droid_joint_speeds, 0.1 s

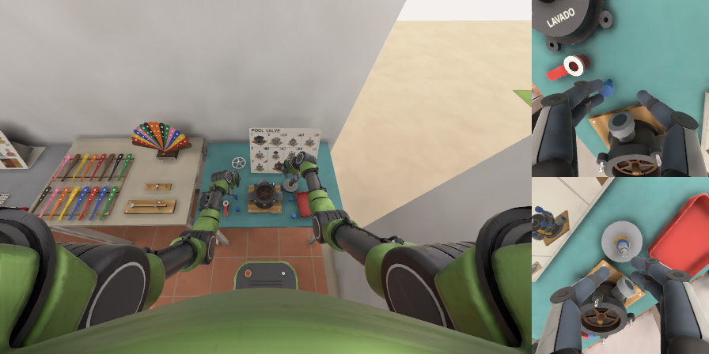R joints -4 21 58 32 -55 121, 619 -138 904, -3 -4 -100, -64 -77 4, 28, tips 0 -23 145, 12 23 147, -12 22 146. L joints -2 12 63 20 -41 146, 567 181 855, -5 2 -100, 91 -42 -5, 45, tips 0 32 145, 12 -31 146, -12 -31 147. Torso joints 830. Base. Head 0 60. Camera 101 -1 1819, 50 0 -87, 0 -100 0

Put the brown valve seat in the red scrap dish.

[-0.41, -0.12, 0.22, 0.07, -0.35, -0.40, 0.78, 0.000, 0.000, 0.000, 0.000, 0.000, 0.000, 0.000, 0.000, 0.000, 0.00, 0.00, 0.00, 0.00, 0.00, 0.00, 0.64, 0.000, 0.000, 0.000, 0.000, 0.000, 0.000, 0.000, 0.000, 0.000, 0.000, 0.000, 0.000, 0.00, 0.00, 0.00]
